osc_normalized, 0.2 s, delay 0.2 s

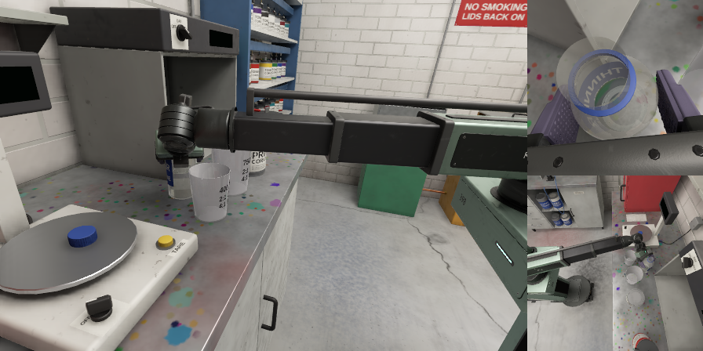R 815 56 110, 46 -68 -58, -83 -56 0, 76. Base. Camera 441 618 343, 25 -88 -40, -95 -29 5

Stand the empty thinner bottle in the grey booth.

[0.000, 0.000, 0.000, 0.000, 0.000, 0.000, -0.31, 0.000, 0.000, 0.000]
